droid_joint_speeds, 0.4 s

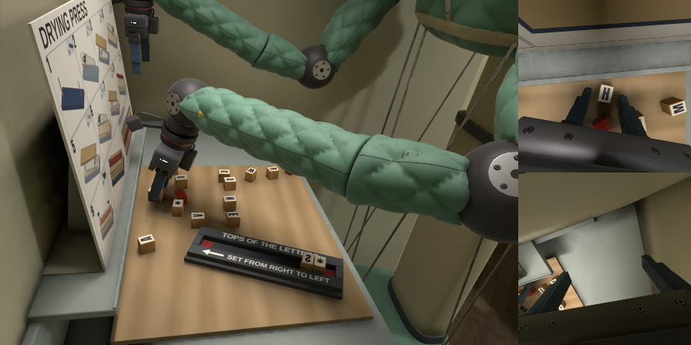R joints 31 -10 -1 85 -10 -116 2, 852 -122 214, 0 0 -100, 0 -100 0, 110. L joints 30 36 -52 95 35 -73 33, 767 202 44, 30 -6 -95, -21 -98 0, 41. Torso joints 945. Camera 663 857 487, -13 -85 -51, -99 9 11

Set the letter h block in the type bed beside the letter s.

[0.00, 0.00, 0.00, 0.00, 0.00, 0.00, 0.00, 0.00, -0.01, -0.01, 0.00, -0.02, 0.00, 0.02, -0.01, 0.99, 0.000]
